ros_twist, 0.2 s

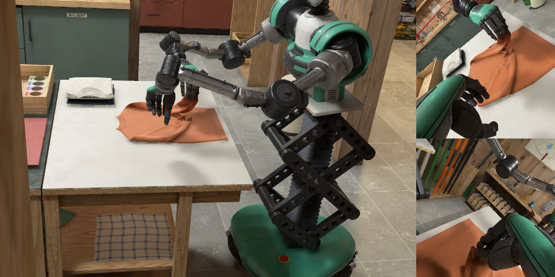R 461 -36 99, -12 30 -95, -32 89 33, 0, tips 15 38 124, 23 50 126, 4 49 125, -12 47 122, -28 49 110. L 601 200 131, 0 -1 -100, -4 100 -1, 44, tips 15 -17 124, 21 -76 125, 4 -76 125, -13 -76 122, -28 -78 109. Base. Camera 867 1721 855, -23 -86 -46, -97 22 9

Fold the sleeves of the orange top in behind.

right_twist: {linear: {x: -0.014, y: 0.045, z: -0.092}, angular: {x: 0.13, y: 0.04, z: 0.31}}
right_gripper: {position: 0.000}
right_thumb: {thumb_x: 0.000, thumb_y: 0.000, thumb_z: 0.000}
right_index: {index_x: 0.000, index_y: 0.000, index_z: 0.000}
right_middle: {middle_x: 0.000, middle_y: 0.000, middle_z: 0.000}
right_ring: {ring_x: 0.000, ring_y: 0.000, ring_z: 0.000}
right_little: {little_x: 0.000, little_y: 0.000, little_z: 0.000}
left_twist: {linear: {x: 0.000, y: 0.000, z: 0.000}, angular: {x: 0.00, y: 0.00, z: 0.00}}
left_gripper: {position: 0.044}
left_thumb: {thumb_x: 0.000, thumb_y: 0.000, thumb_z: 0.000}
left_index: {index_x: 0.000, index_y: 0.000, index_z: 0.000}
left_middle: {middle_x: 0.000, middle_y: 0.000, middle_z: 0.000}
left_ring: {ring_x: 0.000, ring_y: 0.000, ring_z: 0.000}
left_little: {little_x: 0.000, little_y: 0.000, little_z: 0.000}
cmd_vel: {linear: {x: 0.000, y: 0.000}, angular: {z: 0.00}}
